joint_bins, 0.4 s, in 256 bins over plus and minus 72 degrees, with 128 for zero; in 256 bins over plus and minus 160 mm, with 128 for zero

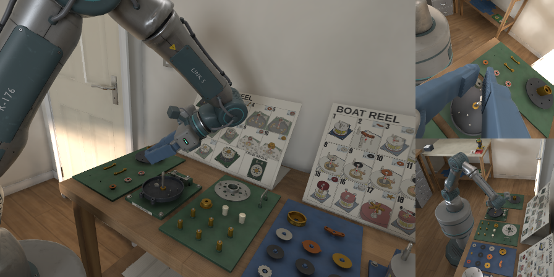R joints 77 26 105 29 94 25, 233 -330 138, 33 73 -60, 92 -39 3, 11. Torso joints 75. Base. Camera -368 -244 431, 86 -35 -37, -35 -93 7

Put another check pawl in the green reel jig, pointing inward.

148 130 141 156 117 134 28 128 128 128 128
